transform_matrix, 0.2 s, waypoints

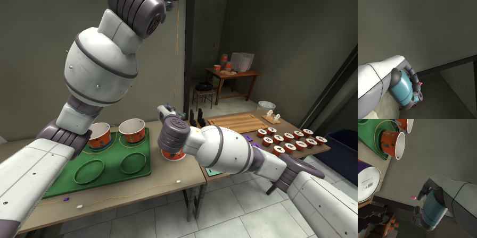R 731 12 1109, 84 -49 -26, 53 84 12, 10, tips 24 36 133, 26 79 135, 9 54 93. L 778 -2 1525, 63 -74 25, -78 -62 12, 0, tips 25 -45 133, 28 -69 135, 9 -56 79. Base. Head 0 35. Camera 222 0 1415, 82 0 -57, 0 -100 0
right matrix: -0.155 0.526 0.836 0.731 0.238 0.841 -0.485 0.012 -0.959 0.124 -0.256 1.109; gripper: 0.010; thumb: 0.024 0.036 0.133; index: 0.026 0.079 0.135; middle: 0.009 0.054 0.093
left matrix: -0.064 -0.778 0.625 0.778 0.273 -0.616 -0.739 -0.002 0.960 0.124 0.252 1.525; gripper: 0.000; thumb: 0.025 -0.045 0.133; index: 0.028 -0.069 0.135; middle: 0.009 -0.056 0.079
base: 0.000 0.000 0.000
head: 0.002 0.610

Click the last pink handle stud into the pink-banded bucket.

right matrix: -0.156 0.526 0.836 0.731 0.239 0.842 -0.485 0.011 -0.959 0.124 -0.257 1.109; gripper: 0.011; middle: 0.009 0.054 0.092
left matrix: -0.064 -0.778 0.625 0.777 0.273 -0.616 -0.739 -0.002 0.960 0.124 0.252 1.524; thumb: 0.027 -0.053 0.129; index: 0.029 -0.061 0.132; middle: 0.009 -0.055 0.079
